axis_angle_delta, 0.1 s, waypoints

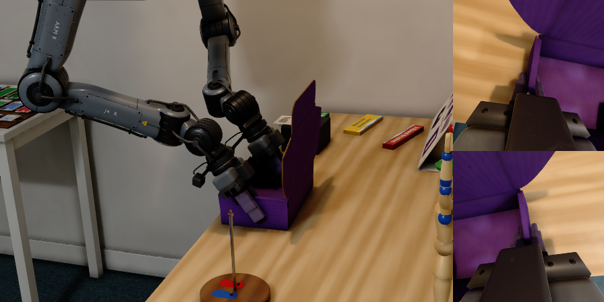R 329 -145 37, 57 1 -82, 1 -100 0, 14. L 327 91 29, 55 1 -83, 2 -100 0, 14. Base. Camera 809 -1534 730, -34 87 -35, 94 35 -5

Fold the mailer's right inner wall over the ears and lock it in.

right position: -0.4 -0.1 -2.2; rotation: 0.08 -0.01 -1.00 0.6; gripper: 1.0
left position: -0.1 0.0 0.1; rotation: -0.23 -0.76 -0.61 1.7; gripper: 1.0
base: 0.0 0.0 0.0
